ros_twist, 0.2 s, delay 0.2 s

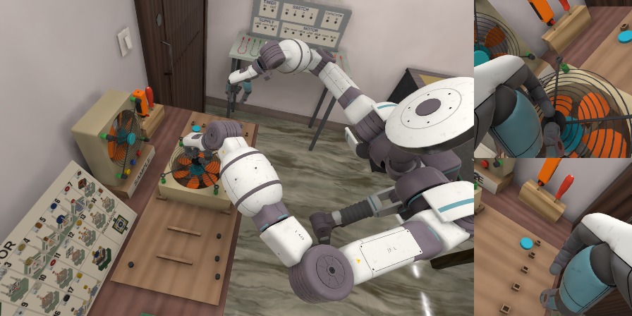R 620 -490 1016, -1 -1 -100, 94 -35 0, 13, tips 22 34 153, 23 82 154, 9 54 93. L 819 -192 958, 1 0 -100, -74 67 -1, 3, tips 24 -40 134, 27 -72 136, 9 -56 79. Base. Camera 860 443 1697, -20 -64 -74, -98 17 11

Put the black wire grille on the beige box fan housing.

right_twist: {linear: {x: 0.000, y: 0.000, z: 0.000}, angular: {x: 0.00, y: 0.00, z: 0.00}}
right_gripper: {position: 0.013}
right_thumb: {thumb_x: 0.000, thumb_y: 0.000, thumb_z: 0.000}
right_index: {index_x: 0.000, index_y: 0.000, index_z: 0.000}
right_middle: {middle_x: 0.000, middle_y: 0.000, middle_z: 0.000}
left_twist: {linear: {x: -0.001, y: 0.000, z: -0.024}, angular: {x: 0.00, y: 0.00, z: 0.00}}
left_gripper: {position: 0.000}
left_thumb: {thumb_x: 0.000, thumb_y: 0.000, thumb_z: 0.000}
left_index: {index_x: 0.000, index_y: 0.000, index_z: 0.000}
left_middle: {middle_x: 0.000, middle_y: 0.000, middle_z: 0.000}
cmd_vel: {linear: {x: 0.000, y: 0.000}, angular: {z: 0.00}}
